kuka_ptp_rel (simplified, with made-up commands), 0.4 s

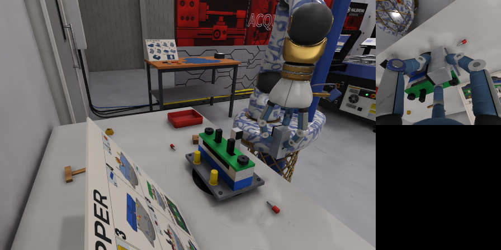R joints -37 19 -6 95 2 66 18, 443 242 155, 0 -1 -100, 97 23 0, 29, tips 0 -23 146, 20 11 147, -19 11 147. Torso joints 487. Base. Camera 899 411 394, -60 -67 -44, -75 66 2

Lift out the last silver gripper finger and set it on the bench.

PTP_REL {A1 -2.47, A2 3.94, A3 1.42, A4 6.70, A5 -0.04, A6 -10.66, A7 3.65}
GRIP(14.6)
